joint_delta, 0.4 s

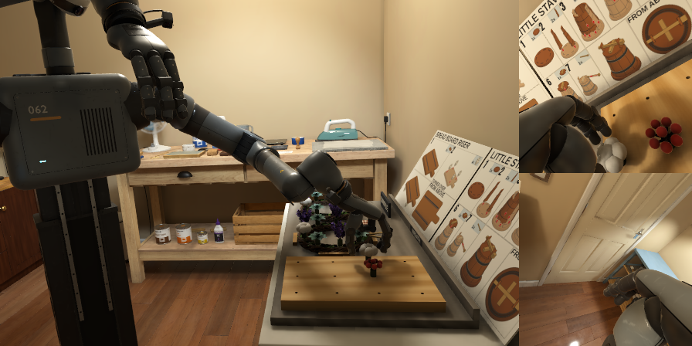R joints 103 42 -62 94 -106 96 -108, 501 65 429, 0 0 -100, 100 0 0, 96, tips 17 -13 122, 29 106 123, 6 107 125, -18 107 121. L joints 4 59 -18 100 20 -81 87, 525 514 76, -1 1 -100, -46 -89 -1, 55, tips 17 -11 124, 27 -82 125, 6 -83 124, -13 -40 67. Torso joints 710. Base. Camera 1076 -143 449, -81 54 -21, 57 82 -7

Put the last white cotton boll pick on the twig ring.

L500500500500500500500485t501491500i500507500m500507500r500500500 B500500500
